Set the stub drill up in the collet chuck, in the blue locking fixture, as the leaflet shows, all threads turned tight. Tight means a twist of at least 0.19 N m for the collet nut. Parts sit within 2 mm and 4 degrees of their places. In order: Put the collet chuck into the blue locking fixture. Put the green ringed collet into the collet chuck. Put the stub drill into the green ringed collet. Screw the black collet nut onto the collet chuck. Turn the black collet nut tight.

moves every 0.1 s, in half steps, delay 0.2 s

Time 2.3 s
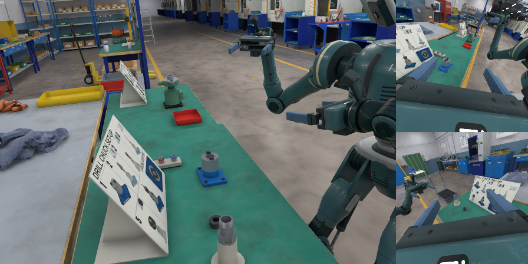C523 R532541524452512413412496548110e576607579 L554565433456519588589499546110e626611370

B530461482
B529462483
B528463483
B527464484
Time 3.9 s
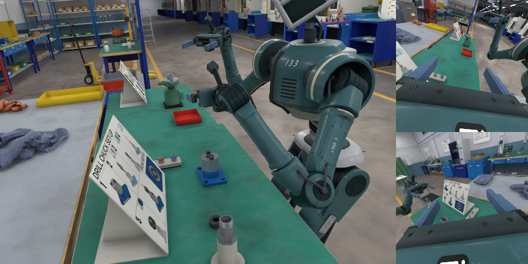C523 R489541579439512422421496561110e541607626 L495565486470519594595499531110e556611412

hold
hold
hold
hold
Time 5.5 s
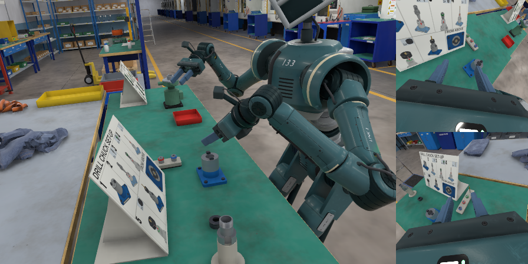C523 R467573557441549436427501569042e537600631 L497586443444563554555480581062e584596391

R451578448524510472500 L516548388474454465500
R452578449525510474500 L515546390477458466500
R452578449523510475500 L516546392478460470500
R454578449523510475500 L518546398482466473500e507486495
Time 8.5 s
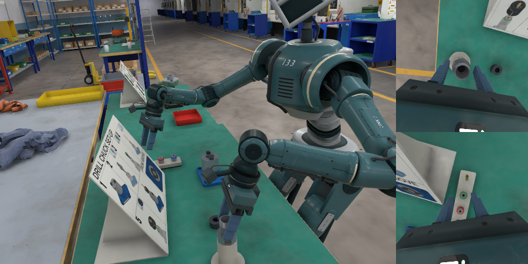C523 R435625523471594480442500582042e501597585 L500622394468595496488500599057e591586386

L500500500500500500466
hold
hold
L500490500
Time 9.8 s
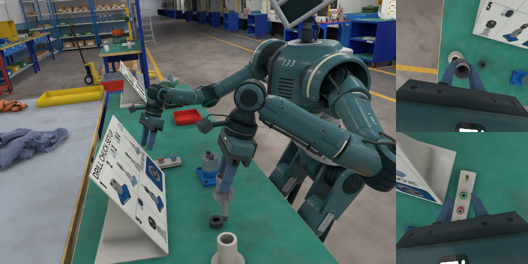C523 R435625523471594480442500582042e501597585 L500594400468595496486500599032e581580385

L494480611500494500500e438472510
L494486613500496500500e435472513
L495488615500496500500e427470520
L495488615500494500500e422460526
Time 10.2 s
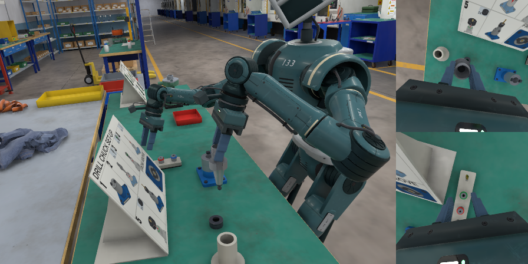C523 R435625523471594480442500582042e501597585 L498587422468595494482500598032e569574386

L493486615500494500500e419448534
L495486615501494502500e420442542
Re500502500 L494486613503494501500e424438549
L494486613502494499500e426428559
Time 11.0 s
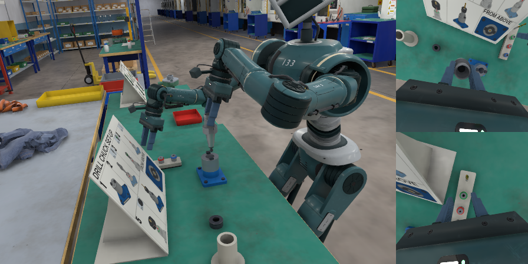C523 R435625523471594480442500582042e501597585 L495583471469595491475500597032e537551404

L496530599500496500500
L497560580502496499500
L498588554
L501602525
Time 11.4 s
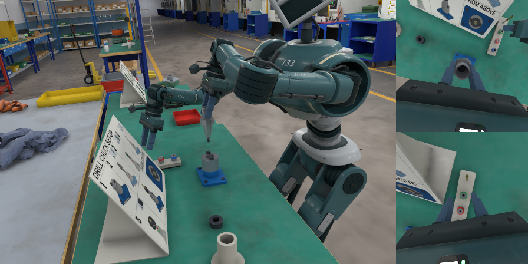C523 R435625523471594480442500582042e501597585 L494587493469595490471501596032e524543423

L501598508500498500500
L502580499
L502552499
L502522499
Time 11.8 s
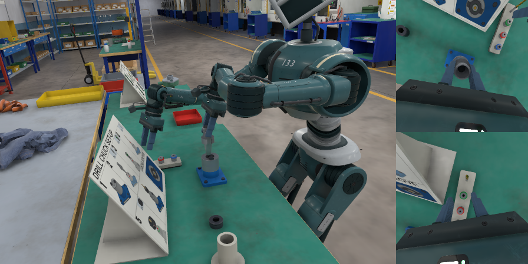C523 R435625523471594480442500582042e501597585 L494608498469595490469500595032e519553429

hold
hold
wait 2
L501508504
L504520505
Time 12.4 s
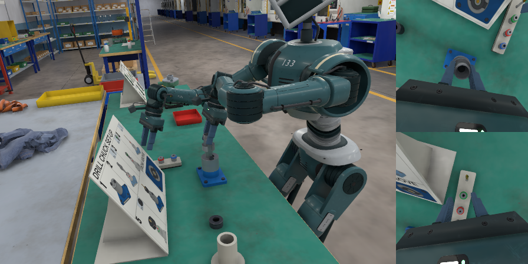C523 R435625523471594480442500582042e501597585 L494613498469595490469500595032e519557429

L504524505
L503520503
L501514502
L501512502
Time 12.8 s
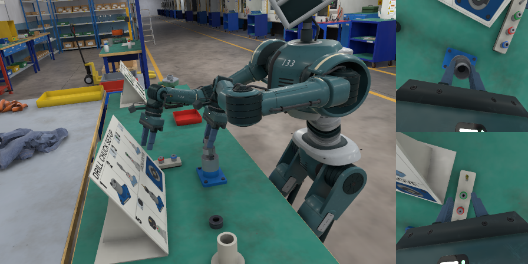C523 R435625523471594480442500582042e501597585 L494617499469595490469500595032e518559430

L501512502
L501516502
L500518500
hold
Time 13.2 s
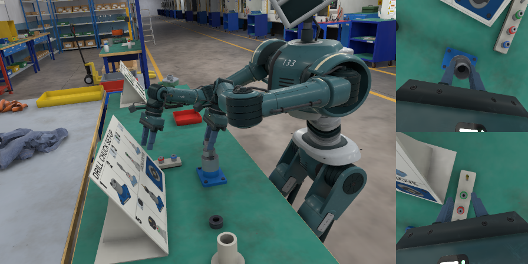C523 R435625523471594480442500582042e501597585 L494618499469594490469500595032e518560430

hold
L502510499499498498500
L502502499499496498500
L502496499497494499500
L502492499498494501500
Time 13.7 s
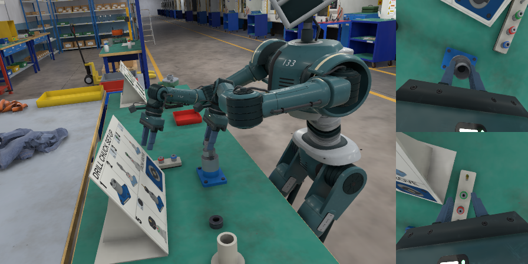C523 R435625523471594480442500582042e501597585 L494618499468594491469499595032e518561429

hold
L500496500
L500500500500502500500
L500500500500504500500
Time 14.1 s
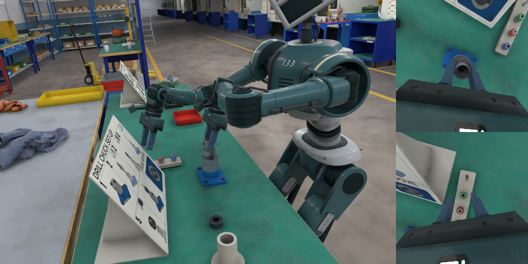C523 R435625523471594480442500582042e501597585 L494618499469594489466500594032e518560430

L500498500500506500500
L501498502500506500500
L501498502500506500500
L503500501500506500500
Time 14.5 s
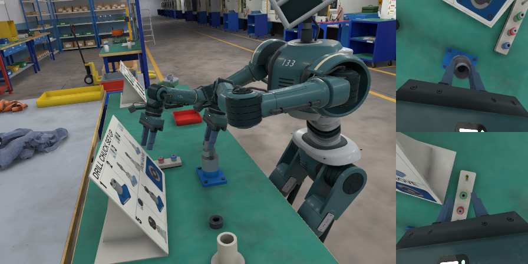C523 R435625523471594480442500582042e501597585 L494618499469595490468500595032e518560430

L502500499500506500500
L500498500500506500500
L500498500500502500500
L500498500500496500500
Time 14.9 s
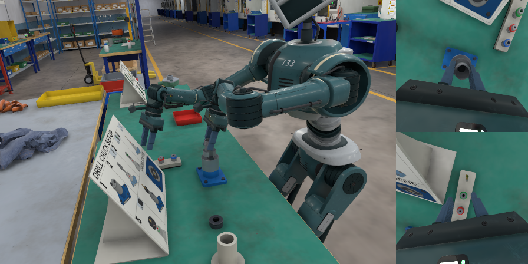C523 R435625523471594480442500582042e501597585 L494619499469595491472500596032e519561429

L500498500500494500500
L500498500500494500500
L500502500
L500506500
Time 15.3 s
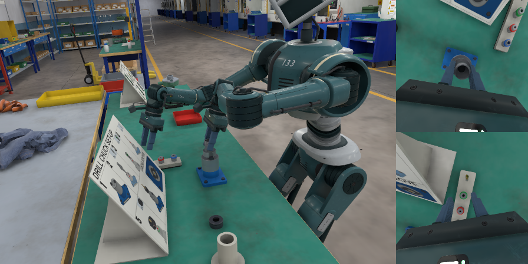C523 R435625523471594480442500582042e501597585 L494619499469595491471500596032e518561429

L500508500
L500506500
hold
hold
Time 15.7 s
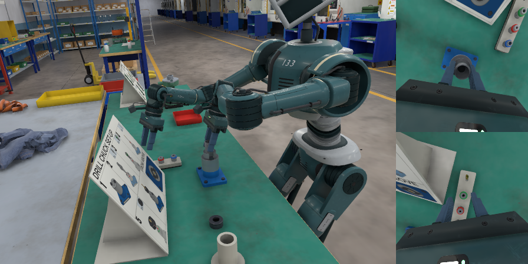C523 R435625523471594480442500582042e501597585 L494620499469595490470500595032e518562430

R497522497499500498500
R494546496
R494560496
R495558498500498500500
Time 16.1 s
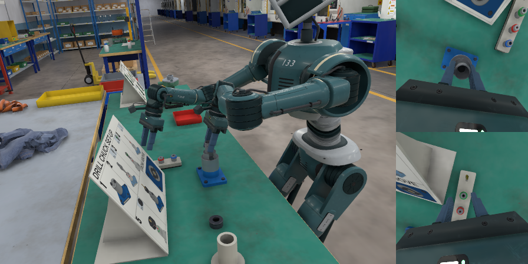C523 R435625523471594480442500582042e501597585 L494621499469595490470500595032e518562430

R497544499
R500530500
R500514500
R500504500500500500460 L499504498500500500514
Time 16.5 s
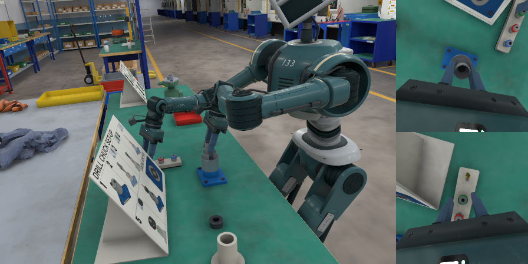C523 R434638522472594480442501581042e503601584 L494621499469595490470500595032e518562430

R500500500500500500460
R500500500500500500460
hold
hold
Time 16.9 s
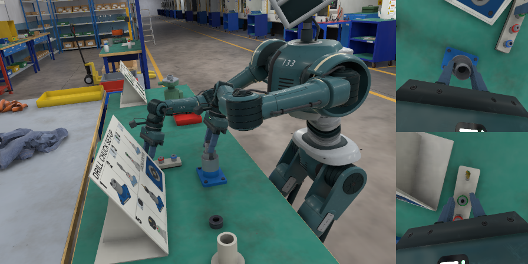C523 R434640522472594479442500581031e503602584 L494621499469595490470500595043e518562429

hold
R500496500 L501496502
R500484500 L500472500e498480501
R502468499e497494497 L499446498500496500500e501464497
R511444496 L500426483504484499500
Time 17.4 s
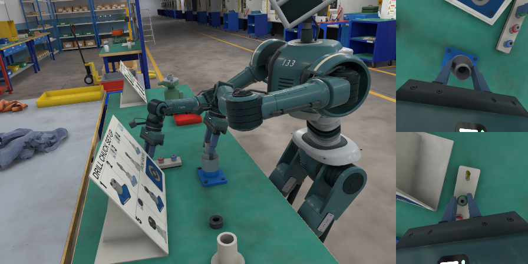C523 R434640522472594480442500581024e503602584 L494621499469595490470500595046e518562430

R527430488 L501426463508468497517
R551430477 L502462435509454495500
R574444471 L503508414511444494500
R586454467 L504536405512436493500
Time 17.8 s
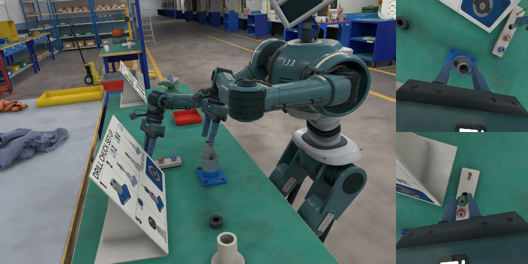C523 R436631521472594479442500581024e502599585 L494609496470595490462498593046e520555426

R589456465e499500498 L503542409512434493500
R591454465499500498500e487478505 L505542415512434491500
R589454465e478458510 L504542418514432491500
R588456466e473444508 L504542418514432493500
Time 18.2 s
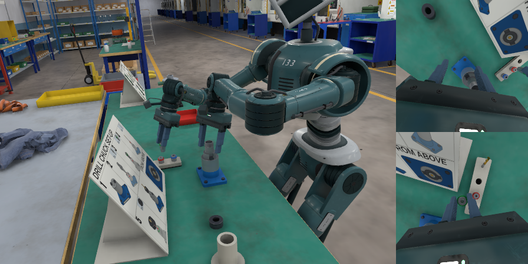C523 R454618514472594480442500581024e502600585 L495612476481597488423493564063e529559412

R589456465e471438498 L504540418512434493500
R590454467499500498500e471430489 L503542416512434493500
R589454465e470422483 L502544412512434493500
R589456465e472416476 L501544410512440493500
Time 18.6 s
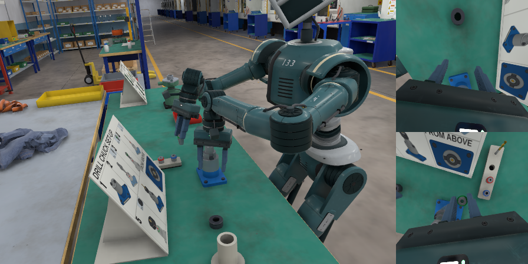C523 R473609507471594480442500581024e497589586 L496621459492599491402494519063e541565400

R586462467e476416470 L503544414511448494500
R561492475e486442480 L503546437507464495500
R534522488e495482493 L501544463504480499500
R511524496 L499526485500492500500
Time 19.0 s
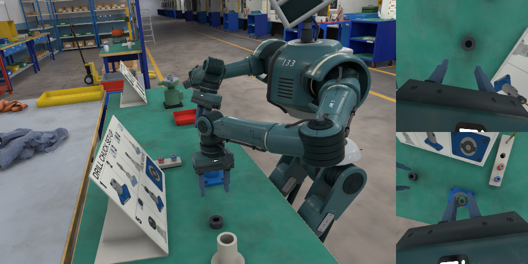C523 R491600501471594480441500581024e491572581 L497630440499600499403499474063e554569391

hold
L498500501
L498500501500500500500
R500500500
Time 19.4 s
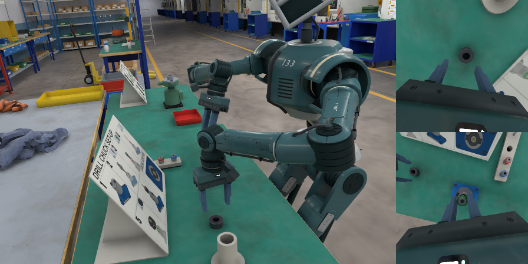C523 R496603499472594480442500581024e491570580 L497636435500600500406500465063e557571390

R500502500
R502518499
R500532500
R500536500
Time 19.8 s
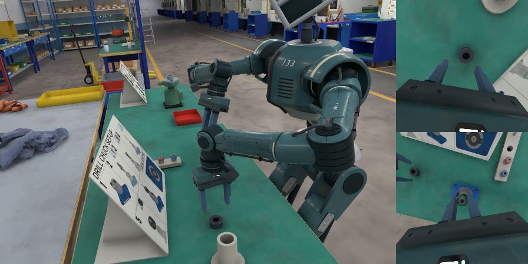C523 R496603499472594480442500581024e491570580 L497636435500600500406500465063e556571390

R500530500
R502524499
R500518500
R500510500
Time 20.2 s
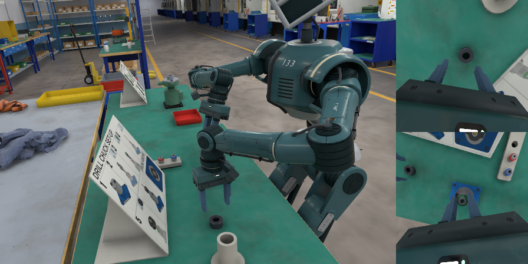C523 R496610499472594480442500581024e492574581 L497636435500600500406500465063e556571390

R500504500
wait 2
R500500500
R500500500499498498514
R500498500
R500498500500500500500
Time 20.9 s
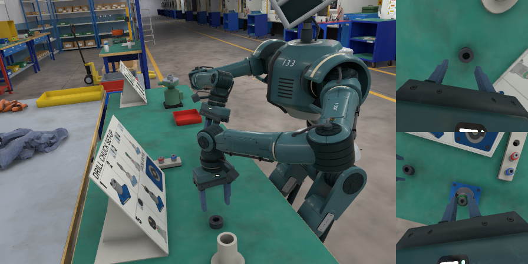C523 R496612499472594480442500581024e492575581 L497636435500600500406500465063e556571390

hold
R498496501
R494472502
R484450504500500500490
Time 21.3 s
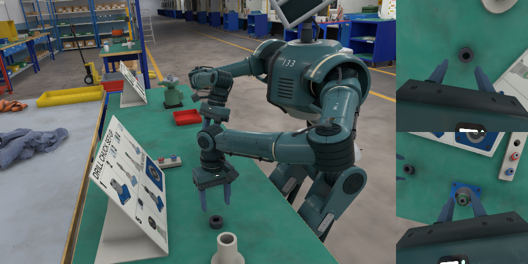C523 R496612499472594479441500581038e492575581 L497636435500600500406500465063e556571390

R450464514
R414496527500498500500
R393518535
R393524535501498502500
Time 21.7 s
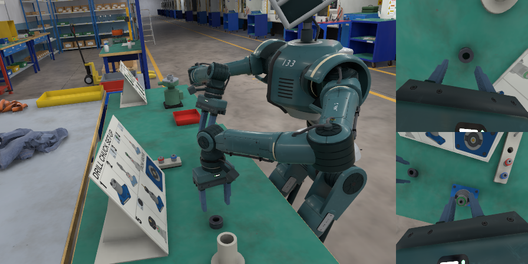C523 R491605500472594479441500581028e491571583 L497636435500600500406500465063e556571390

R395526532501496502500 L502500499
R395526532
R395526534499498503500
R393526535499498503500
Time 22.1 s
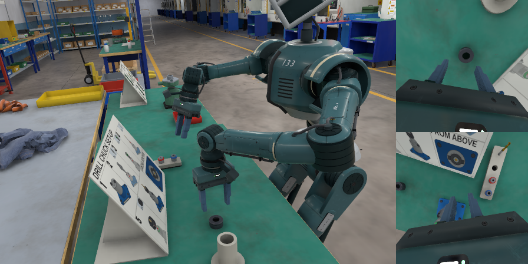C523 R469609507473594479439500579028e493573591 L497636435500600500406500465063e557571390

R393526533501496502500
R395526532
R396526531501498502500
R399528533499498503500
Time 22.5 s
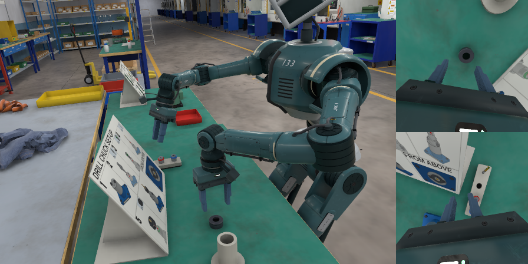C523 R446615514473594478438500578028e494574592 L497636435500600500406500465063e557571390

R421530522
R448532515
R474522505501500502500
hold
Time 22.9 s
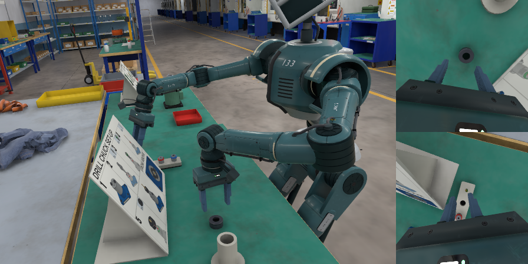C523 R426621520473594477436501577028e493575587 L497636435500600500406500465063e557571390

hold
hold
hold
hold
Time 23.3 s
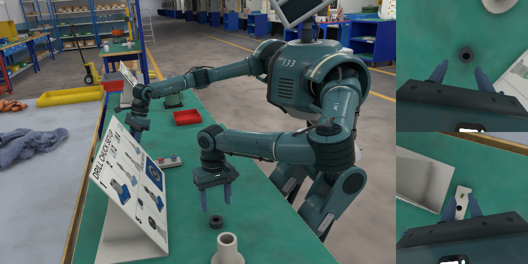C523 R423623520473593477436500577028e492576585 L497636435500600500406500465063e557571390

R496518495
R494538489
R496548489
R497546491
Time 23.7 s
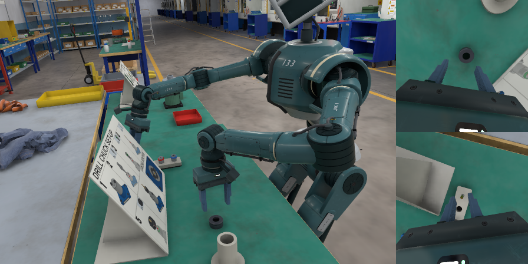C523 R422625520472593477437500577028e492576584 L497636435500600500406500465063e557571390

R499536496
R499526498501498502500
R500514500
R500504500500500500500
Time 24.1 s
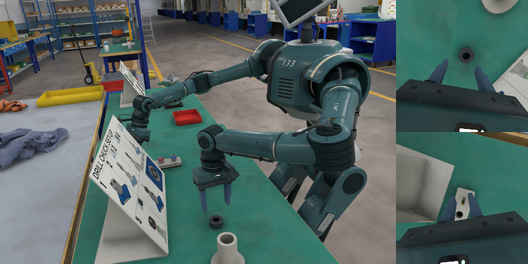C523 R421634518473593477437500577028e493580581 L497636435500600500406500465063e557571390

hold
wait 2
R500500500500500500472
hold
hold
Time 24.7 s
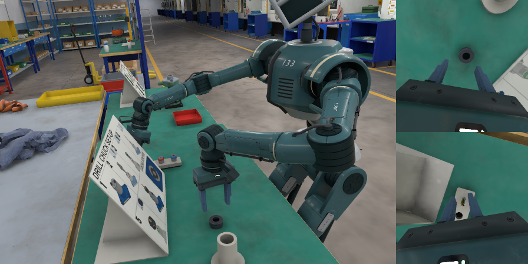C523 R421636518472593477436500577028e493581580 L497636435500600500406500465063e557571390

hold
hold
hold
R500490500
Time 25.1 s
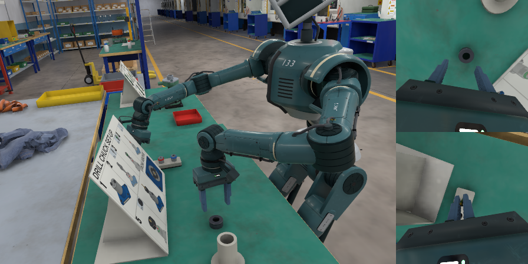C523 R421636518472593477436500577007e493581580 L497636435500600500406500465063e557571390

R500474500
R511452496
R529434492
R555430486500498500500
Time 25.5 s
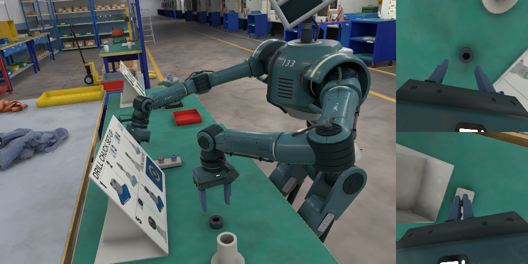C523 R421633518472593477436500577006e493580581 L497636435500600500406500465063e557571390

R582440481499496498500
R601454478499496498500
R604458477499496498500
R604460475499496498500
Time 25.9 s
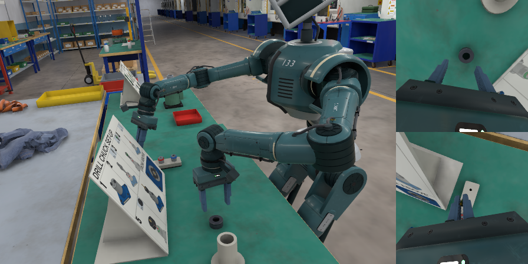C523 R432620516472593477435500576006e493575588 L497636435500600500406500465063e557571390

R606460474499494498500
R606458474
R606458474499496498500
R606458474499494498500
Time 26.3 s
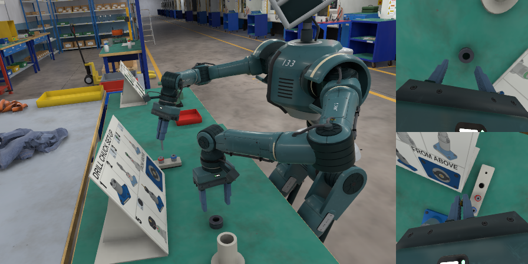C523 R452612512473593476433500574006e494573594 L497636435500600500406500465063e557571390

R606458474
R606458474501496497500
R606458474501496497500e487470464
R594466476
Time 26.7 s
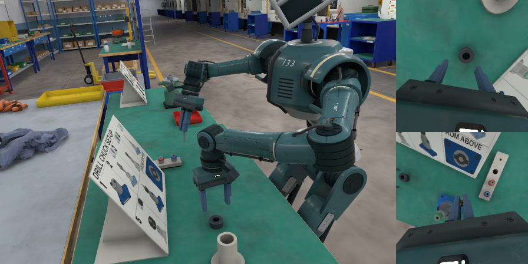C523 R477602507474593475430500572006e493570593 L497636435500600500406500465063e557571390

R574482481
R547496489499498498500
R521500494
R506500498
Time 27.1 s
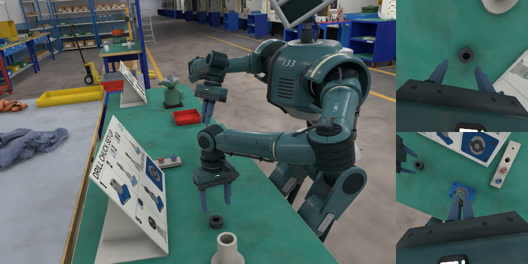C523 R496596502474593475429499571006e491566586 L497636435500600500406500465063e557571390

hold
hold
R493502494
R487504488
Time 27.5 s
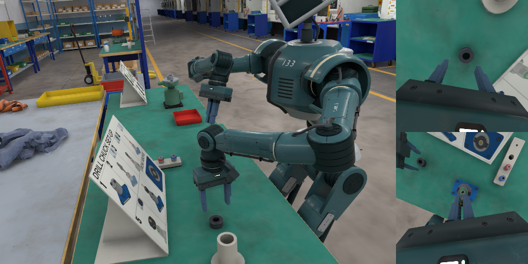C523 R499596502475593475429500570006e491566585 L497636435500600500406500465063e557571390

R484506485
R486508486
R493510492
R497512497
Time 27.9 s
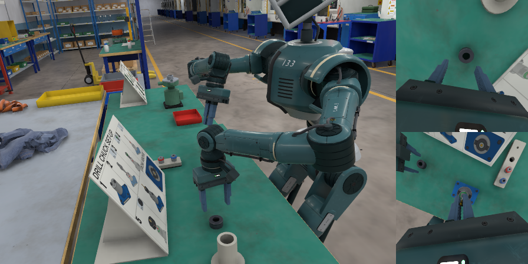C523 R496597499475594475429500570006e491566583 L497636435500600500406500465063e557571390

R500512500
R500510500
R500506500
hold
